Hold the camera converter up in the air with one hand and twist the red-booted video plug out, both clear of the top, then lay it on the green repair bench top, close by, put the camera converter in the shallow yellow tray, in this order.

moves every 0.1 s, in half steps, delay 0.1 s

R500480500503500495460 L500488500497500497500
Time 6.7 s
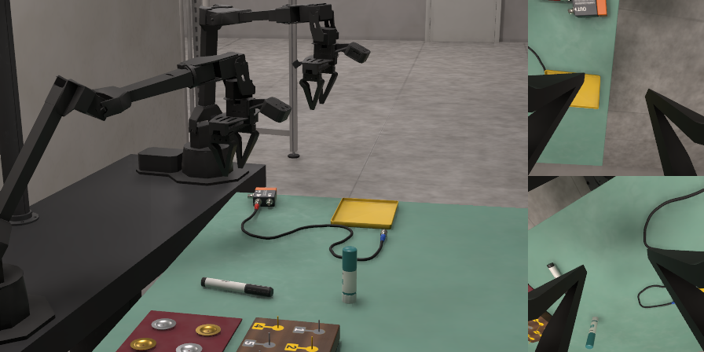C516 R484617666499600499533501594066 L530603749499600501533499594066

R497474495506504499460 L488492501492508494500
R490466486511510503470 L469498502487522489500
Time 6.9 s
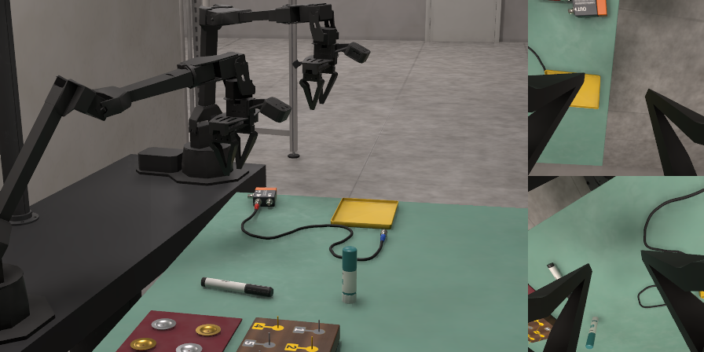C516 R484617666499600499533501594027 L530603749499600501534499594066

R486462479517516508500 L452502500480536485500
R485456473519520512500 L444504498475544482500
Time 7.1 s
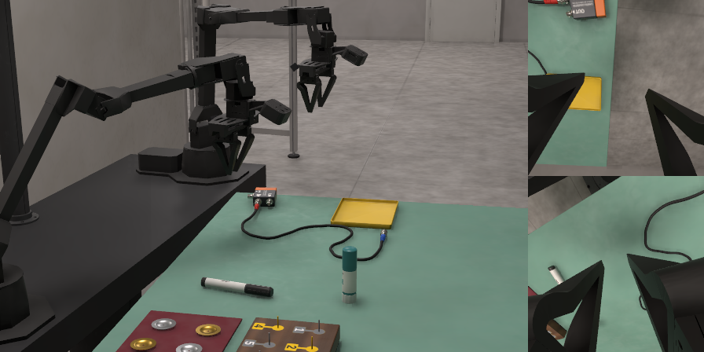C516 R483618666495600502536500593024 L527605750502600497542502591066

R482454471521522511500 L444512498475546482500
R481456474519520512500 L446520499475544484500
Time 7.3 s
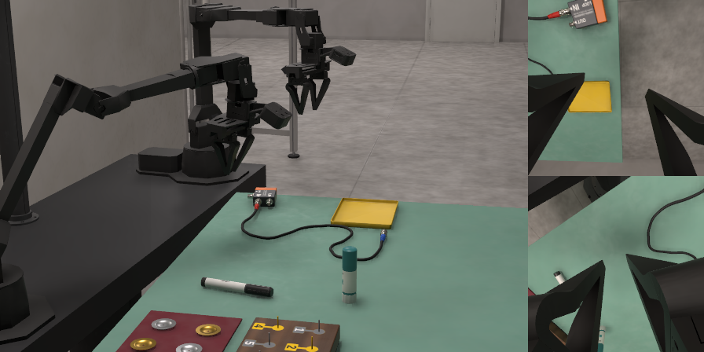C516 R482617663490599507542498591024 L523607750505599491555505584066

R480458478519520512500 L446524499477544483500
R481458480521520511500 L448526499477544483500
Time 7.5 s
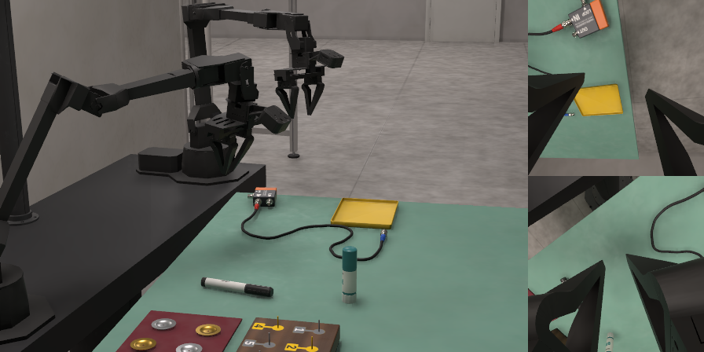C516 R481616662486598512547496588024 L519610750507599485565507576066

R480460478521520511500 L448526499478544485500
R482460478521520511500 L450528498478542485500
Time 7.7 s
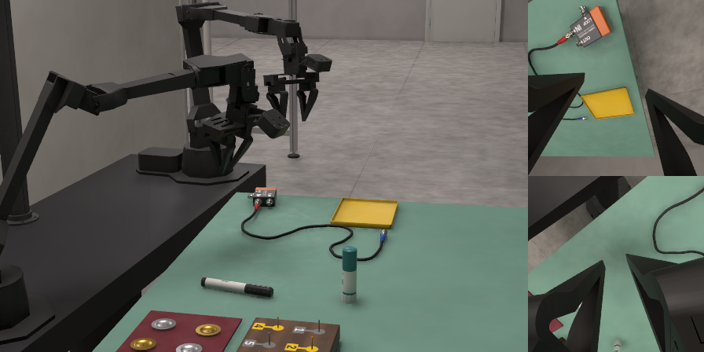C516 R480615661482597515551496586024 L515612750508598480572508568066

R484460477519520512500 L450530498478542485500
R483462480519520512500 L451532496476542485500
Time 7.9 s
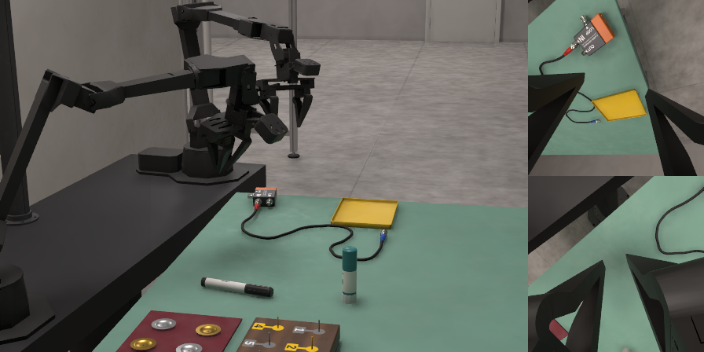C516 R479615658478595522557494582024 L511617750508596473583509556066

R483462480519520512500 L456536497476542485500
R483462480519520512500 L460538498478540485500
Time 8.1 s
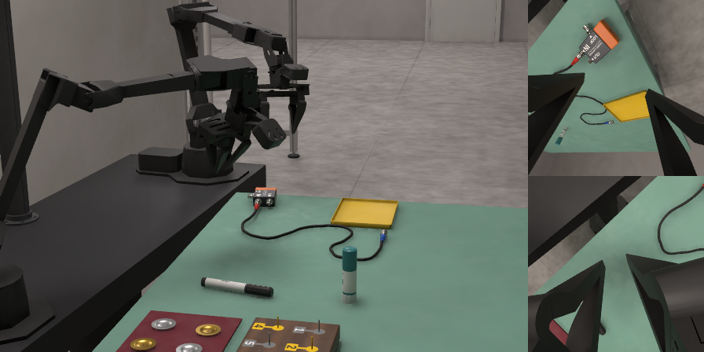C516 R478614657475593526561494579024 L508619750508594468588509547066

R483464480521520509500 L467540498478540485500
R483464480521520509500 L471542499478540485500
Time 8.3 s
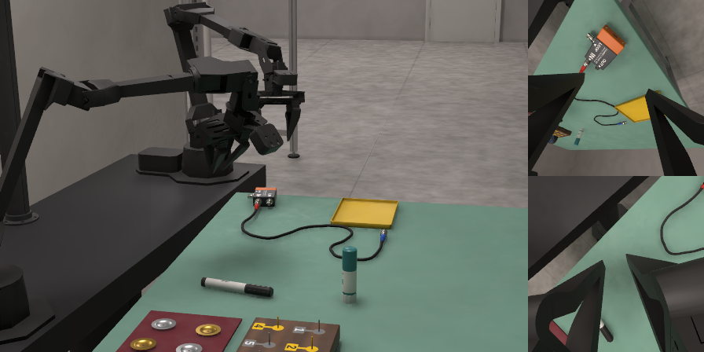C516 R476614655471590533566494575024 L504625750506592461595507531066

R483464480519520510500 L475550498478540487500
R483464480519520512500 L479560497481538490500
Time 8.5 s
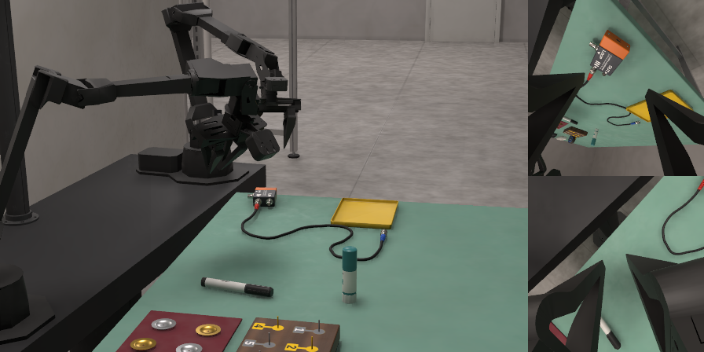C516 R475613654469587538571494571024 L501629750504589455598504518066

R483464480519520512500 L483562496482538492500
R483464480519520512500 L489564497482536494500
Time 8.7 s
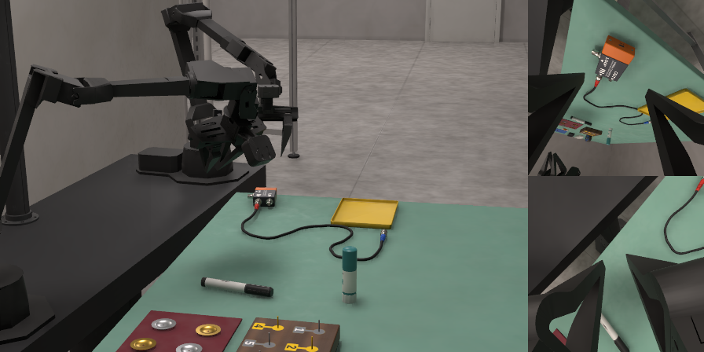C516 R474612652467584544574495567024 L499634750501587451600502505066

R488466484517516508500 L493550498484526496500
R491468490 L500528498489512499500
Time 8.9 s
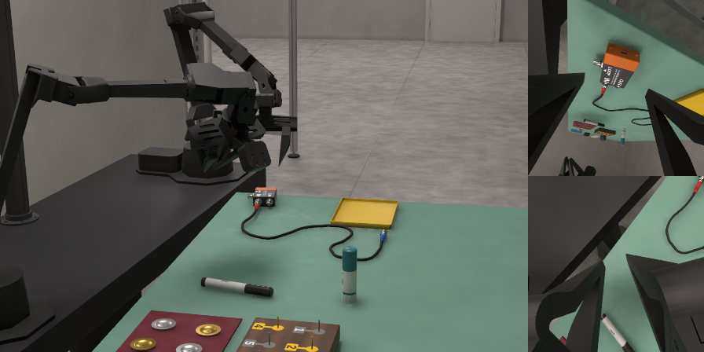C516 R473612651466581548577495563024 L498639750498585448600500495066

hold
L501500498498498500500
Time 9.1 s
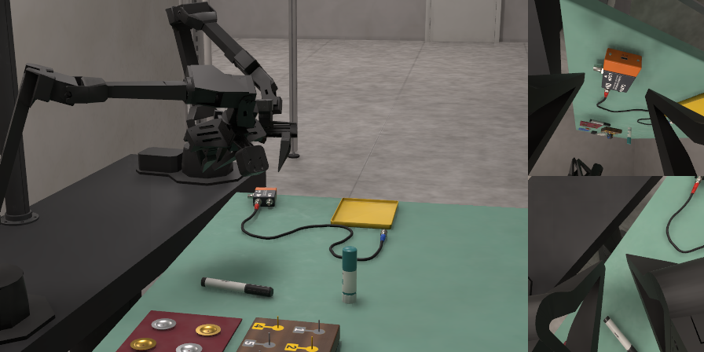C516 R473612650465579550579496561024 L498641750496584446600500492066

R494472501
hold
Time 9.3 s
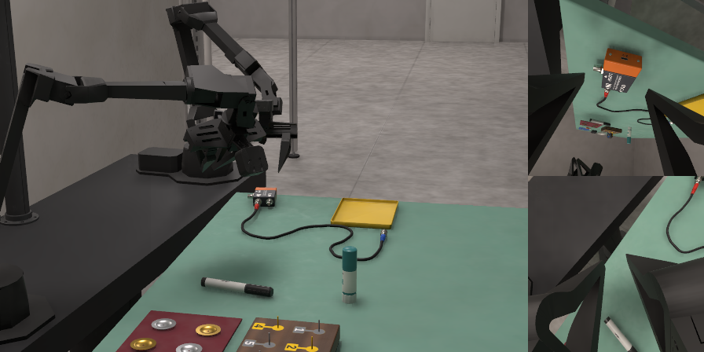C516 R472612650465579551579496561024 L498641750496584446600500493066

R494472501502502493500
L506496484
R496472501 L513496462497498497500
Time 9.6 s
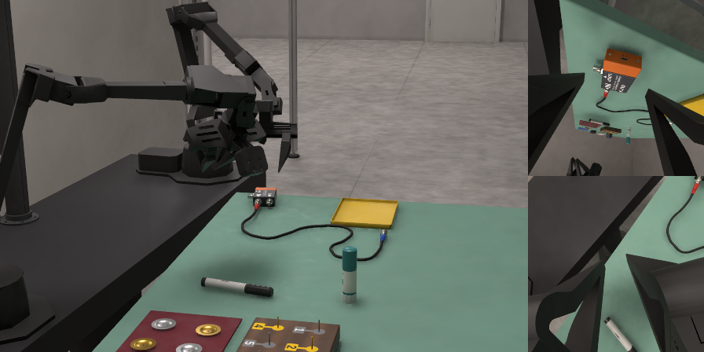C516 R472611650465579551579496561024 L498641750496584446600500493066

L513510453497496497500
R496474501 L507534463497494497500
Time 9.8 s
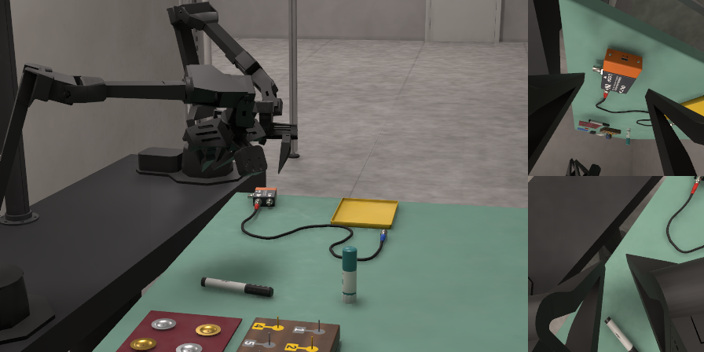C516 R472611650465579551579496561024 L499642747496584446600500493066

L503552481500494498500
L500558492
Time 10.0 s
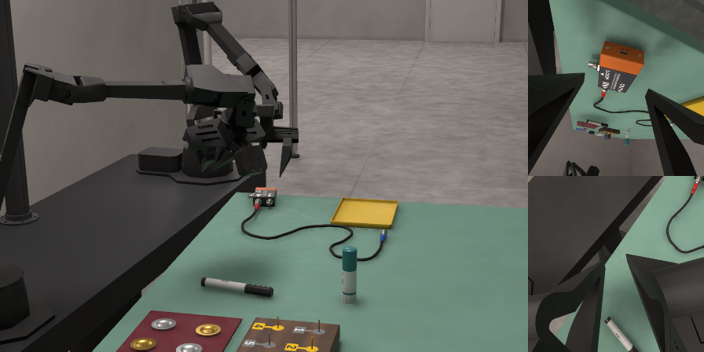C516 R472611650465579551579496561024 L499645744498584446600499495066

L500552498
L500542500500498502500
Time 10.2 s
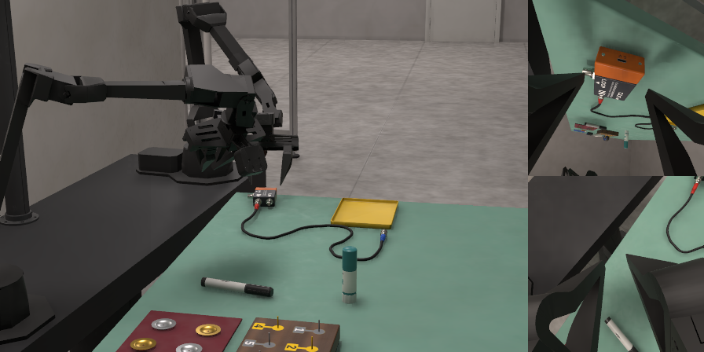C516 R472611650465579551579496561024 L499649744498584446600499495066

L502528500
hold
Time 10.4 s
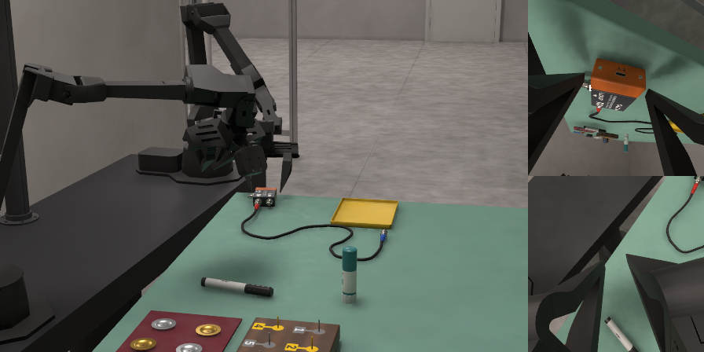C516 R472611650465579551579496561024 L499653744498584446600499495066

hold
hold
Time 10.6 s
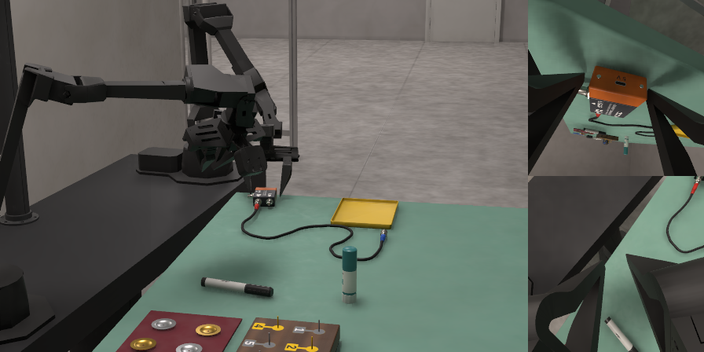C516 R472611650465579551579496561024 L499655744498584447600500495066

L504500501500498498460
L504500501500498498460
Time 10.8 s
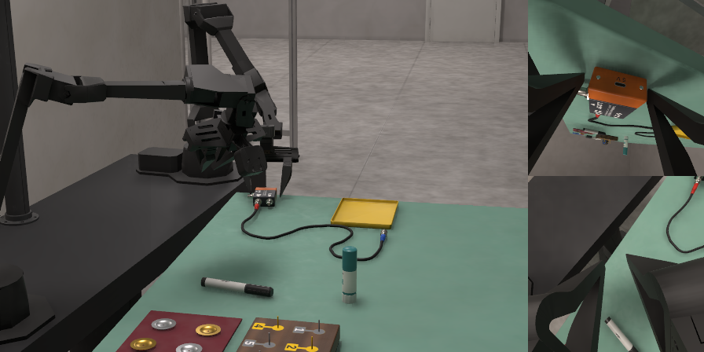C516 R472611650465579551579496561024 L499655744498584447600500495065

L502498500500498500460
L502498500500498500490
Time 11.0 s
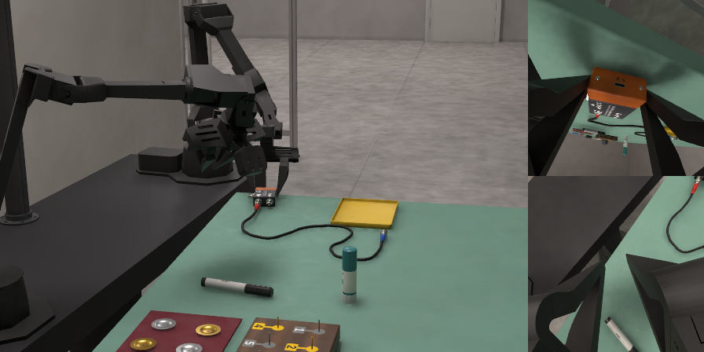C516 R472611650465579551579496561024 L499655744498584447600500496049

L502498500500498500490
R503478503503500495500 L501474489498500499490
R513484509 L502438475495500495500
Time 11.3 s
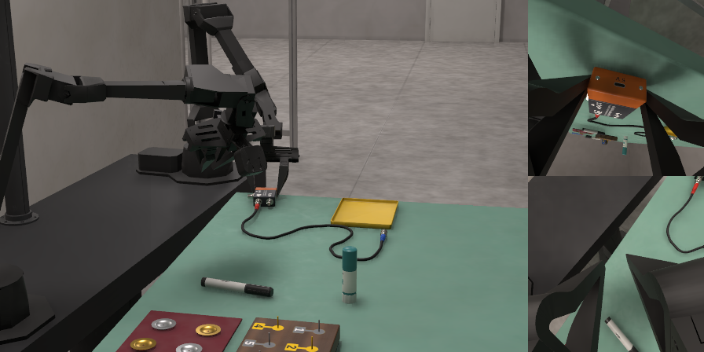C516 R472611650465579551579496561024 L499655744498584447600500496049

R524488515 L497404449492494494500
R532492519 L492380419494484491500
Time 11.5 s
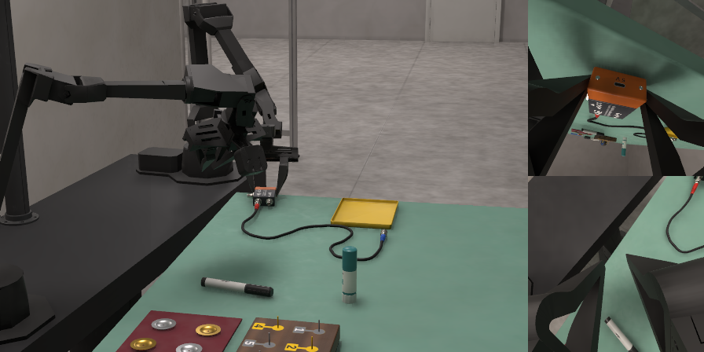C516 R473611650466579551579495560024 L499652743498585447600501498049

R536492522502498500500 L478388398499474494500
R537490526 L467408387505470497500
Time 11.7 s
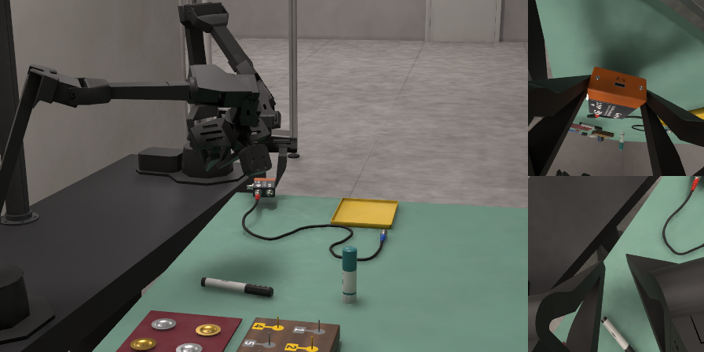C516 R476612651466579551580495560024 L498644737501585447600502505049

R540490527 L463420379507472496500
R541490531 L464430375509472496500
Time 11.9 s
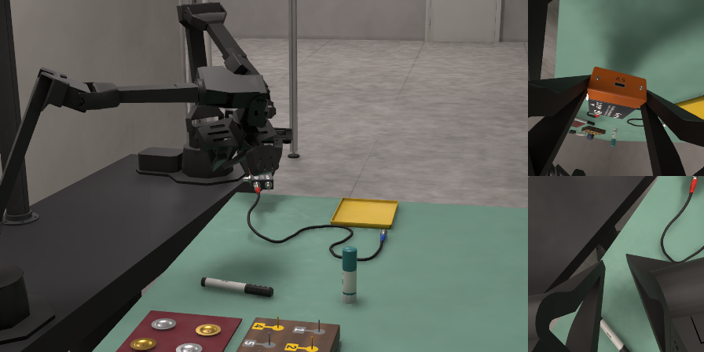C516 R479612653465579551579496561024 L494638729506586450599503517049

R541490533 L465432371509470494500
R537490534 L465434369509468494500
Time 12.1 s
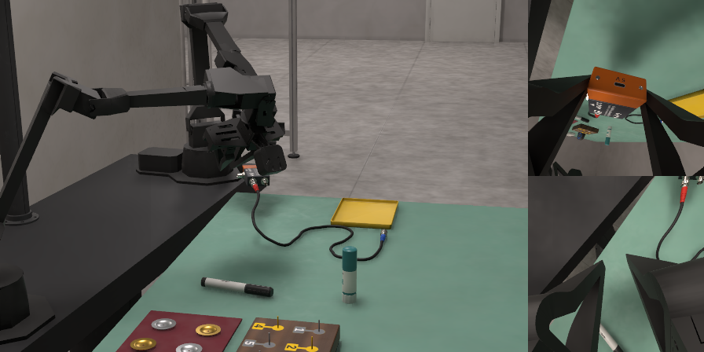C516 R483612655465579551579496561024 L491633719510588454596503526049

R533490533 L462434367507466494500
R527490532 L462438367507466496500
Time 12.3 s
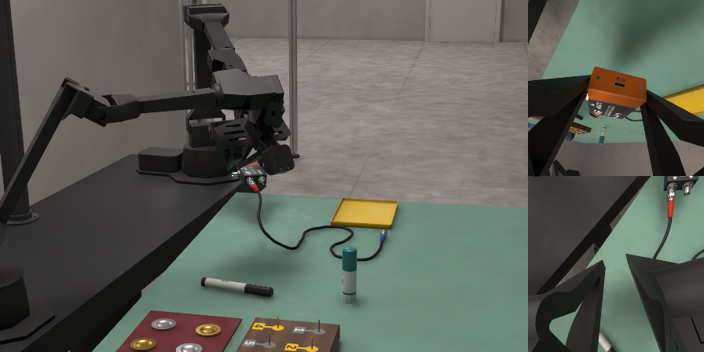C516 R486613657465579551579496561024 L488629709515590459593502536049

R520492532 L463440371507466496500
R512492532 L462444375508466498500
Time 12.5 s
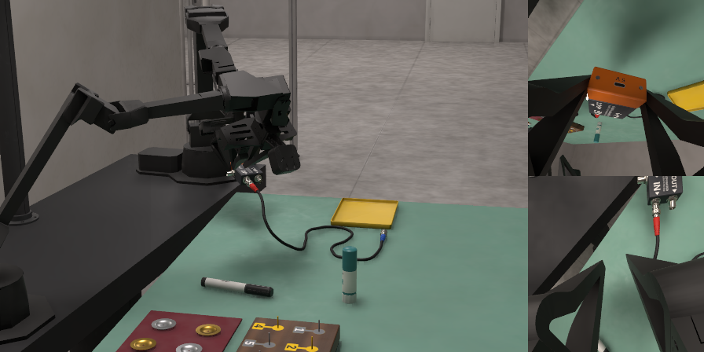C516 R488613659465579551579496561024 L485626699519591463589500546049

R503490530 L466450391506470499500
R496486526 L473456408504474499500
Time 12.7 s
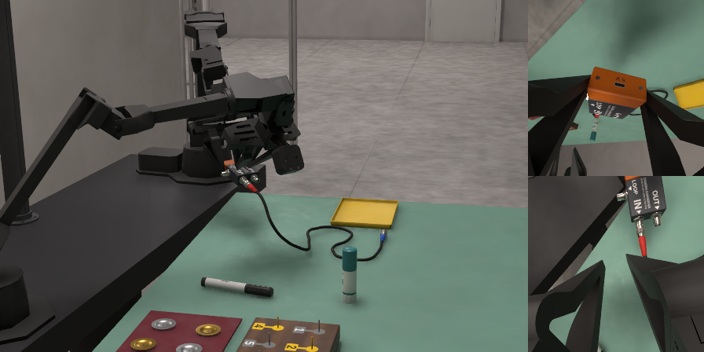C516 R489614661465579551579496561024 L482623689522592469583498555049

R492482518 L481462435500482498500
R495482512503500495500 L492468461
